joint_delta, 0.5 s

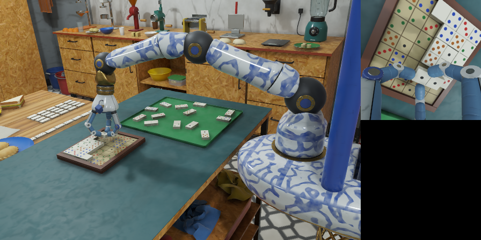R joints -15 60 2 46 11 71 9, 664 225 44, -1 21 -98, 100 6 0, 26, tips 0 -19 131, 20 9 132, -20 9 132. Torso joints 512. Base. Camera -110 892 546, 51 -75 -42, -84 -54 -5

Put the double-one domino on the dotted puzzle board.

R500482499549501448497485t500500500i495499498m504499498 B500500500
